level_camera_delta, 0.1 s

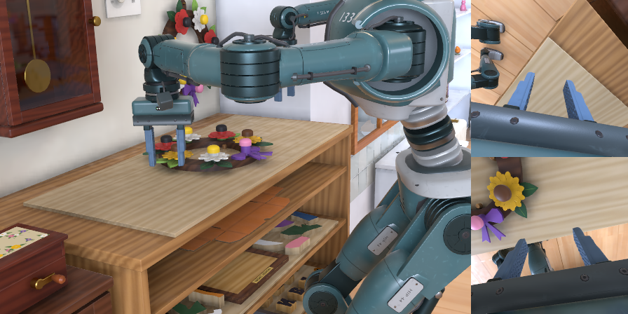R 124 333 1735, -1 100 0, 50 0 86, 70. L -147 347 1184, 0 100 0, -100 0 6, 46. Base. Camera 492, -1 28 96, 100 4 0

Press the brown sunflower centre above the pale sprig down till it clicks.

R545495524500500499500 L500500500500500500500 B500500500
